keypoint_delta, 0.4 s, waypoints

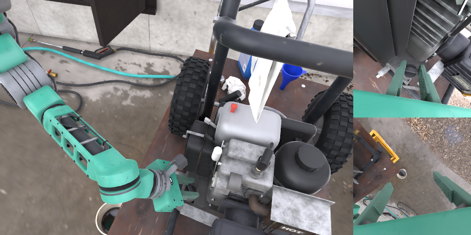R -209 526 -14, 0 100 0, -65 0 -76, 104. L 80 689 249, 71 68 19, 27 -1 -96, 29. Base. Camera 1447, 4 82 57, 100 -5 0

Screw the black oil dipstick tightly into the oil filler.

R500500500501500499501499499 L498500528490501465519500411 B500500500
